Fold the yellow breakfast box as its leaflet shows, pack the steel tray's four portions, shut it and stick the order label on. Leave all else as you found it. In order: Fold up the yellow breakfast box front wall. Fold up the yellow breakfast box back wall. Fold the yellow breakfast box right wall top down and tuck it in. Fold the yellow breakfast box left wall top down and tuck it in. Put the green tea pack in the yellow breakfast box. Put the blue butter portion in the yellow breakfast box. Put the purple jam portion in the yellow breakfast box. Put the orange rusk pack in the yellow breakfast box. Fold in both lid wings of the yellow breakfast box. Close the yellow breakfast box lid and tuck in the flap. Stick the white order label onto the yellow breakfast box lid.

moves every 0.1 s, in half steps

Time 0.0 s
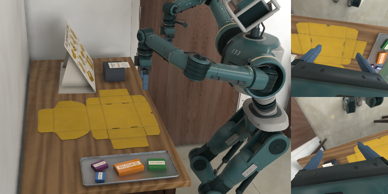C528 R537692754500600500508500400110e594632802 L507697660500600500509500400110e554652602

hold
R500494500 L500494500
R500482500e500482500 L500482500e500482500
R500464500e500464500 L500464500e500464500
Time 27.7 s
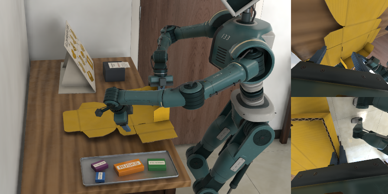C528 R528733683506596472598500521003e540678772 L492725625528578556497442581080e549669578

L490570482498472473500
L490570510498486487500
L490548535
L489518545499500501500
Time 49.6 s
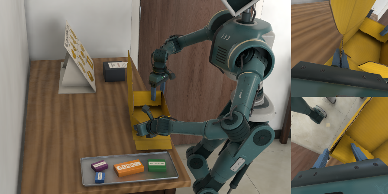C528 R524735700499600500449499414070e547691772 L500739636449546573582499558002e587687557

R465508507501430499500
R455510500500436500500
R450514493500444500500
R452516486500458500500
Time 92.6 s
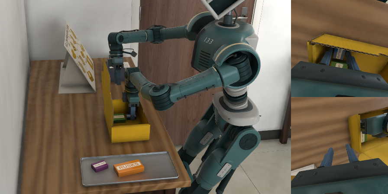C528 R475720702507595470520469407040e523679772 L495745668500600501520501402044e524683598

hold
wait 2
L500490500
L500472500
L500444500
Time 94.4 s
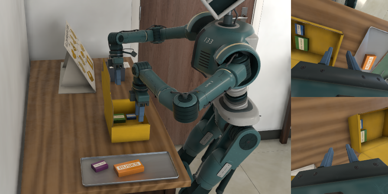C528 R475720702507595470520469407040e523679772 L504719617500600500526501403044e544670554

L520502385
L512502385500496500500
L501502383500492500500
L477506393499488499500
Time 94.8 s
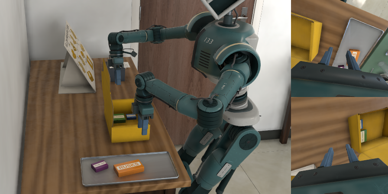C528 R475720702507595470520469407040e523679772 L506719592499600501530501405044e562666541

L446510404499484499500
L417514424500480500500
L398516447500478500500
L388516465499478501500
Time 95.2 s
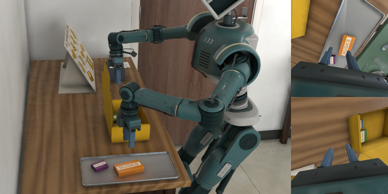C528 R475720702507595470520469407040e523679772 L491722575500600501543501410044e559667542

L385516474497478500500
L399524480497480500500
L421540486499486501500
L450546493499492501500
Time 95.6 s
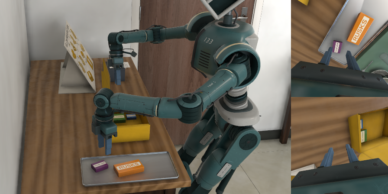C528 R475720702507595470520469407040e523679772 L472726570501600501554500416044e543669554

L477542497499496501500
L493528501
hold
hold
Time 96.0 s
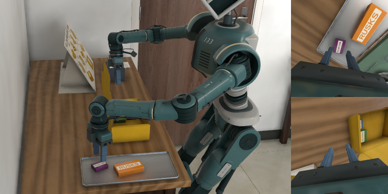C528 R475720702507595470520469407040e523679772 L467734569500600500556500417044e541672557

L500500503
hold
L500500500500500500514
hold
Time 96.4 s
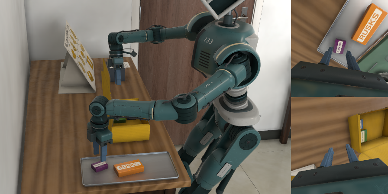C528 R475720702507595470520469407040e523679772 L467734570500600500556500417044e541672557

hold
hold
L500508503
L497524506
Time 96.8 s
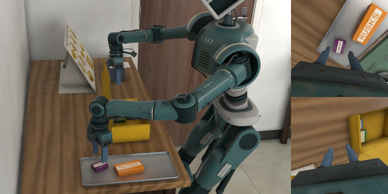C528 R475720702507595470520469407040e523679772 L467734570500600500556500417058e541672557

L497540506
L499546501
L500540500
L500530500
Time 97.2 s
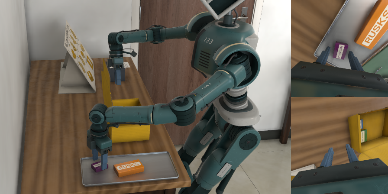C528 R475720702507595470520469407040e523679772 L467743570500600500556500417058e540676559

L500516500
hold
hold
L500500500
hold
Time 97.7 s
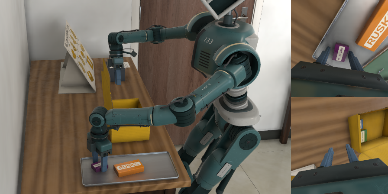C528 R475720702507595470520469407040e523679772 L467745570500600500556500417058e540676560

L500500500500500500497
hold
L500500500500500500497
hold
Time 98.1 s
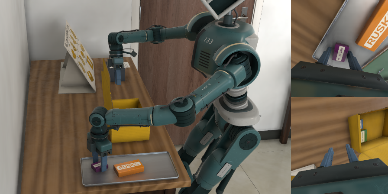C528 R475720702507595470520469407040e523679772 L467745570500600500556500417052e540676560

L500500500500500500497
hold
L500500500500500500497
hold
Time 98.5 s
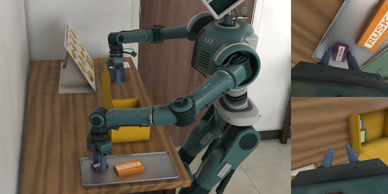C528 R475720702507595470520469407040e523679772 L467745570500600500556500417046e540676560

L500500500500500500497
hold
L500500500500500500497
hold
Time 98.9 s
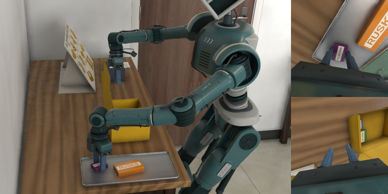C528 R475720702507595470520469407040e523679772 L467745570500600500556500417039e540676560

L500500500500500500497
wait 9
L500490500
L500472500
L501446501
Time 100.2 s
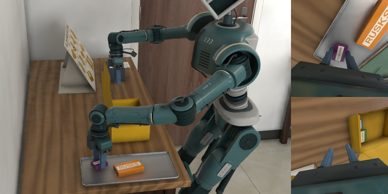C528 R475720702507595470520469407040e523679772 L467741570500600500556500417039e540675559

L501420501
L521414504500504500500
L554424511500510500500
L585448516500516500500
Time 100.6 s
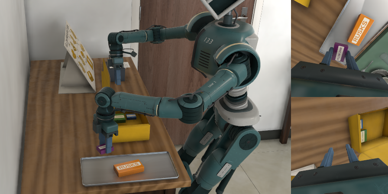C528 R475720702507595470520469407040e523679772 L474724572499600500552500415039e545669552

L603476520501520499500
L611496527501522499500
L608502536501522499500
L599502553501520499500
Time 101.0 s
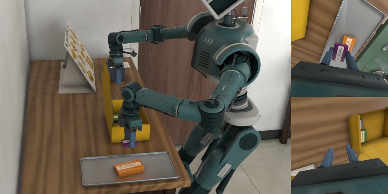C528 R475720702507595470520469407040e523679772 L497723579499600500538500408039e561667541

L581502574501518499500
L553502594500516497500
L522502609500512497500
L499502615501510499500
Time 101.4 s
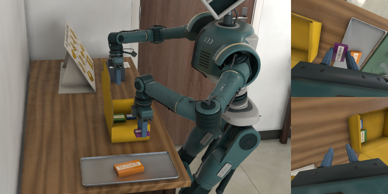C528 R475720702507595470520469407040e523679772 L506723597500600500529500404039e559669543

L487500613e420514556
L480500615500504500500
L477500612500504500500
L478500610500506500500
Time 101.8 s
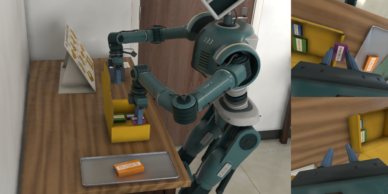C528 R475720702507595470520469407040e523679772 L502723621500600500525500403039e541672557

L478500610
L480500606503504500500
L482500595503504500500
L486500574501504501500
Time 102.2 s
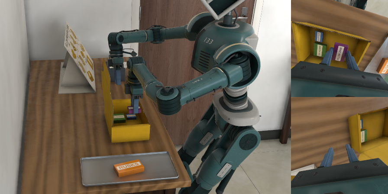C528 R475720702507595470520469407040e523679772 L497723646500600500522500402039e528674575

L489498548
L495498525
L499500510
hold
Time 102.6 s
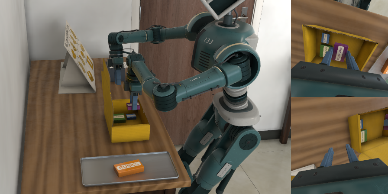C528 R475720702507595470520469407040e523679772 L496723651500600501521501402039e525674581

hold
hold
L500518500
L500540503
L500560503
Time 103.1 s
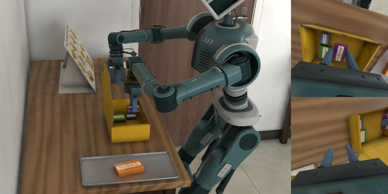C528 R475720702507595470520469407040e523679772 L496727651500600501521501402039e526676581

L500572500
L500572500
L500560500500502500500
L500542500
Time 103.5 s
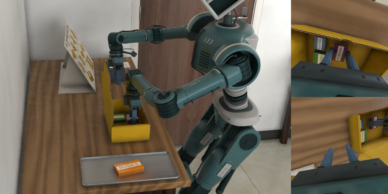C528 R475720702507595470520469407040e523679772 L496741651500600501521500402039e528682582

L501526501
L500514500
hold
hold
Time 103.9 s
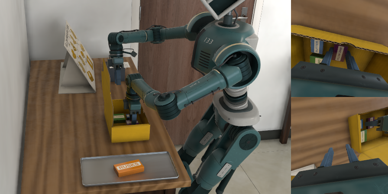C528 R475720702507595470520469407040e523679772 L496745651500600501520501402039e528684583

hold
L500498500500500500511
hold
hold
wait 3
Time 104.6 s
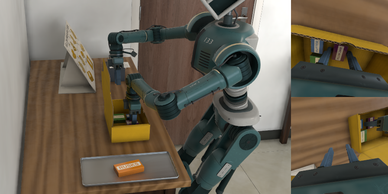C528 R475720702507595470520469407040e523679772 L496745651500600501520501402050e528684583

L500490500
L500472500
L500446500
L500420500
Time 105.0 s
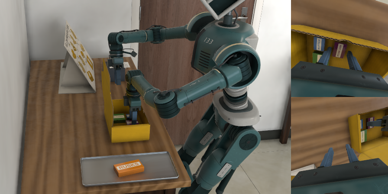C528 R475720702507595470520469407040e523679772 L496741651500600500520500402050e528681582

L501404493
L503404477500498500500
L505428449
L509464414499498499500e533488429
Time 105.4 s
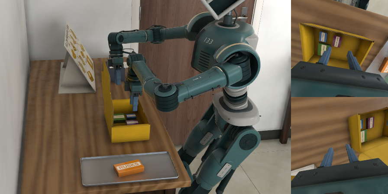C528 R475720702507595470520469407040e523679772 L497720646499600501521501402050e527672576

L512492391499496499500
L515502385
L513504387500496500500
L512502385
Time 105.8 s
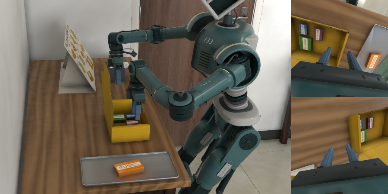C528 R475720702507595470520469407040e523679772 L500719624500600500523500403050e540671558

L509502385499496499500
L502506387499494499500
L494510387500490500500
L486514388500488500500
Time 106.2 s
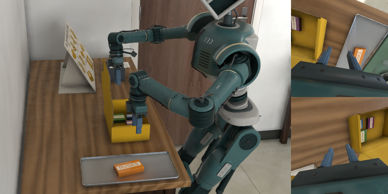C528 R475720702507595470520469407040e523679772 L501720600500600500527500404050e555668545

L478518391500486500500
L472522391499484499500
L471532404499486499500
L480546432499490501500
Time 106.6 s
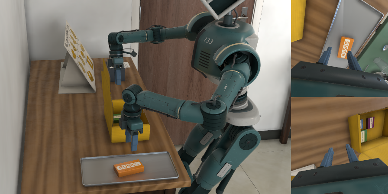C528 R475720702507595470520469407040e523679772 L495725574501600501538501408050e563668541

L487548459499492501500
L496540484
L499526499
hold
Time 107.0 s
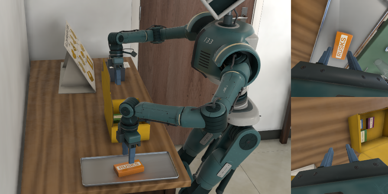C528 R475720702507595470520469407040e523679772 L494734569500600500542500409050e563670541

hold
hold
L500498500500500500523
hold
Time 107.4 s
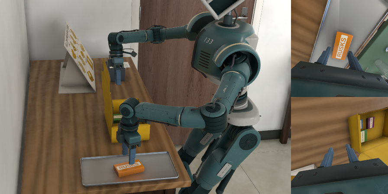C528 R475720702507595470520469407040e523679772 L494734569500600500542500409055e563670541

L500500500
hold
hold
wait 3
L501508499
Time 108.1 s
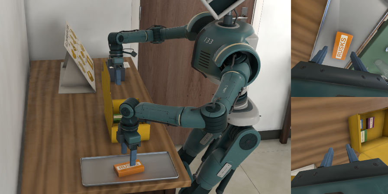C528 R475720702507595470520469407040e523679772 L494734569500600500542500409073e563670541

L503524497
L506538497
L504546499
L500542500
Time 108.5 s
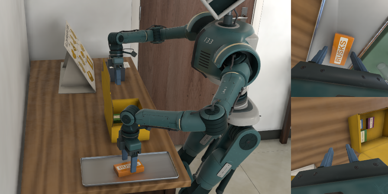C528 R475720702507595470520469407040e523679772 L495741568500600500542500409073e564673541

L500530500
L500516500
L500506500
hold
hold
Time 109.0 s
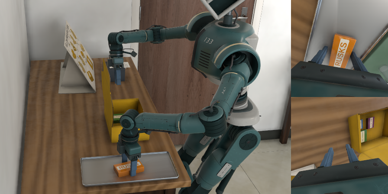C528 R475720702507595470520469407040e523679772 L495746568500600500542500409073e563674542

hold
L500500500500500500497
hold
L500500500500500500497
hold
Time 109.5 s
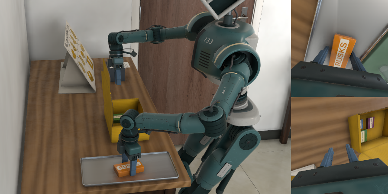C528 R475720702507595470520469407040e523679772 L495746568500600500542500409067e563674542

L500500500500500500497
hold
L500500500500500500497
hold
